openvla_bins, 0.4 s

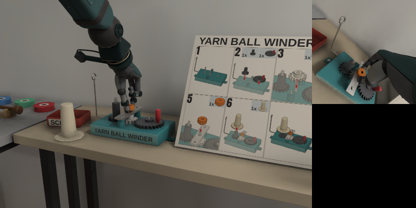R -73 4 874, 2 96 27, 44 -25 86, 12, tips 11 29 125, 17 67 125, 7 45 70. Base. Camera 1062, -2 -96 -27

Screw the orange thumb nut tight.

128 128 128 128 128 128 52 125 114 131 127 141 130 128 128 128 128 128 128
